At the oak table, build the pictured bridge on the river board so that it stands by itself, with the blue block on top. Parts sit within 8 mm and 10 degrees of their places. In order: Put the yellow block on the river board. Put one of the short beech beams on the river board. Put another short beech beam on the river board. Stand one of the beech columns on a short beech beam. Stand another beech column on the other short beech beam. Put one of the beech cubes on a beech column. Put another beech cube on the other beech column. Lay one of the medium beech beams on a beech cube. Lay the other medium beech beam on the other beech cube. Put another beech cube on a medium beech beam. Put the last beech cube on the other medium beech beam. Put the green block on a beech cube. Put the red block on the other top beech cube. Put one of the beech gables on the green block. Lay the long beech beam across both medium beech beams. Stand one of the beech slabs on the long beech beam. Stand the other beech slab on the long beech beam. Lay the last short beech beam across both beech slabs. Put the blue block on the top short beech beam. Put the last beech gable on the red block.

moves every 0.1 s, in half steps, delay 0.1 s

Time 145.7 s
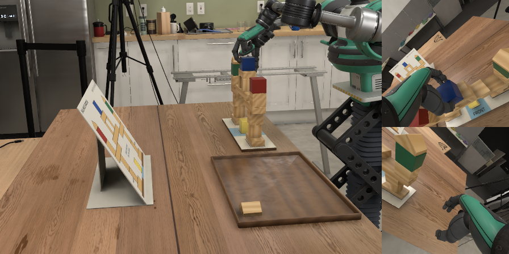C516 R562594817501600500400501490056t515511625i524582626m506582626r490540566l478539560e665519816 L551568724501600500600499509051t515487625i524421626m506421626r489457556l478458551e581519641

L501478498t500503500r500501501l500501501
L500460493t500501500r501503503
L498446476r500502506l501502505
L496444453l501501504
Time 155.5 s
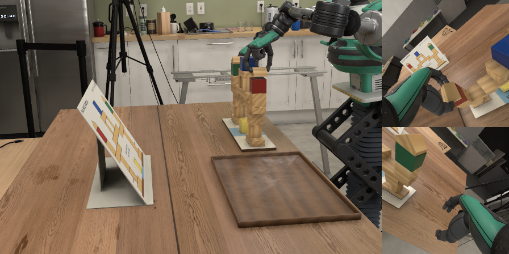C516 R562594817501600500400501490056t515511625i524582626m506582626r490540566l478539560e665519816 L556571678500600499600500509046t515485624i524424625m507424625r490457555l478458551e594524596

L498508499t500501500i500499500m500499500
Lt500501500i500499500m500499500
Lt500502500i500498500m500498500
L500498500t500502500i500497500m500498500
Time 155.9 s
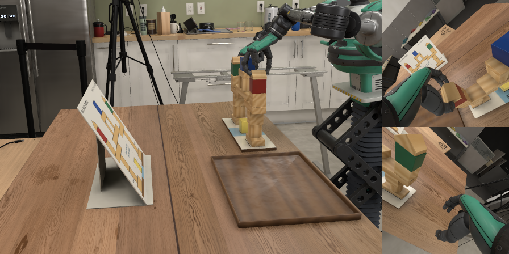C516 R562594816501600500400501490056t515511625i524582626m506582626r490540566l478539560e665519816 L556572678500600499600500509050t515487625i524422626m506422625r490457555l478458551e594524595

L500494500t500503500i500497500m500497500
L500478500t500501500i500497500m500496500r500502502l501501502
L501462494r500501503l500501503
L502452478r500502507l501502506
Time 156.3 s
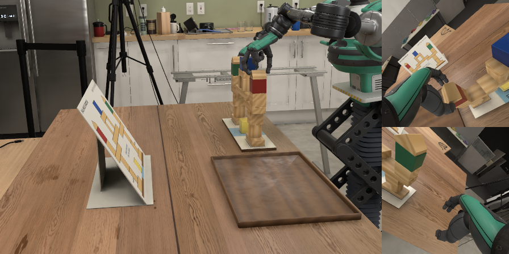C516 R562594816501600500400501490056t515511625i524582626m506582626r490540566l478539560e665519816 L556569678500600499600500509055t515489625i524419626m506419625r490458557l478459552e595523595

L504454458r500500505l500501503
L508468432r500501503
L511486411t500502500i499497500m500497500r500500502l500500502e570508430
L513500401t500508500i499491500m500492500r500500502e584516427
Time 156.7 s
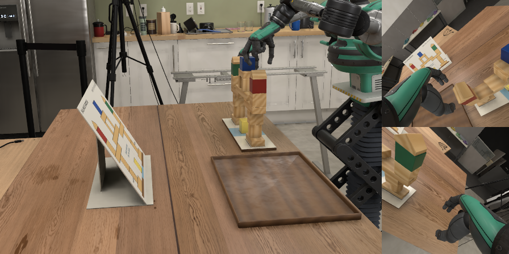C516 R562594817501600500400501490056t515511625i524582626m506582626r490540566l478539560e665519816 L557561665500600500600500509057t515489625i524418626m506417625r490459562l478460556e605522584

L514504399t500513500i500486500m500487500r500500502e591518434
L513506401t500517500i500484500m500484500r500500502l500500502
L510504401t500516498i500487499m500484500
L512504402i500492499l501500501
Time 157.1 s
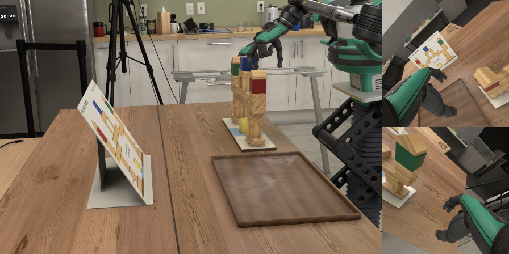C516 R562594816501600500400501490056t515511625i524582626m506582626r490540566l478539560e665519816 L559562643500600500600500509094t515508624i524399625m507399626r490459565l478460559e626527571

L512506407i500495499r500501501l501501501
L510504422
L507502441
L504502463
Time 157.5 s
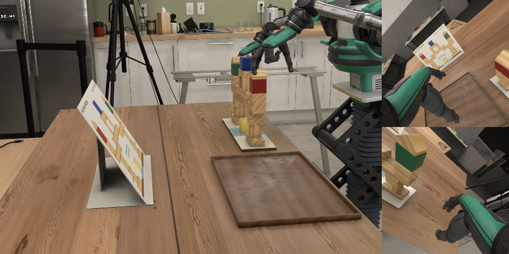C516 R562594816501600500400501490056t515511625i524582626m506582626r490540566l478539560e665519816 L561563626501600500600499509096t515512623i524395625m507394625r490460566l479461560e643532566

L502502480
L501500491
hold
hold
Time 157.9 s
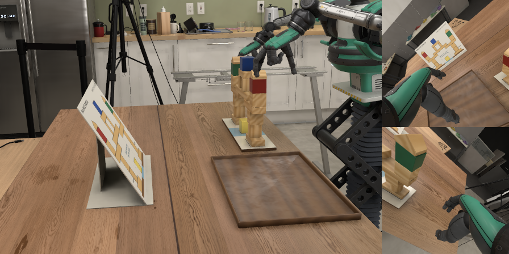C516 R562594816501600500400501490056t515511625i524582626m506582626r490540566l478539560e665519816 L562564623501600500600499509096t515512623i524395625m507394625r490460566l479461560e646532566

hold
hold
hold
hold
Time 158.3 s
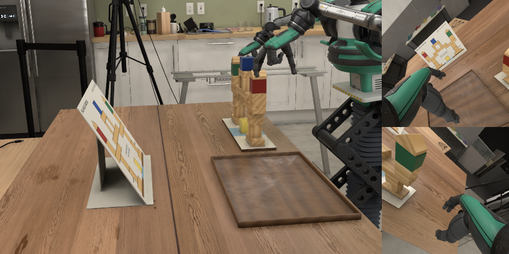C516 R562594816501600500400501490056t515511625i524582626m506582626r490540566l478539560e665519816 L562564623501600500600499509096t515512623i524395625m507394625r490460566l479461560e646532566

hold
hold
hold
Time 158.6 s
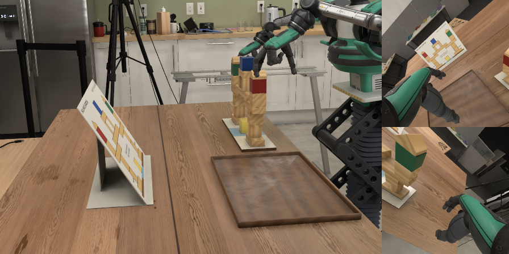C516 R562594816501600500400501490056t515511625i524582626m506582626r490540566l478539560e665519816 L562564623501600500600499509096t515512623i524395625m507394625r490460566l479461560e646532566

hold
hold
hold
hold
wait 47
done
